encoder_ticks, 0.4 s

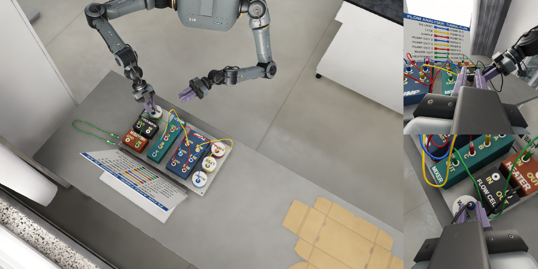R joints 96 57 -96 105 -51 0 95, 584 -207 839, 43 42 -80, 70 -72 0, 24. L joints 27 24 -42 118 -11 -27 41, 545 -57 924, 69 -72 0, -72 -69 0, 20. Torso joints 216. Base. Camera 1344 82 2249, -42 -2 -91, -13 99 4
3141,2700,952,3247,1463,2049,3124,24,2359,2321,1565,3390,1925,1737,2511,20,216,0,0,2048

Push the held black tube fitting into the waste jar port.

3153,2714,961,3260,1447,2057,3130,24,2359,2321,1565,3390,1926,1737,2510,20,216,0,0,2048
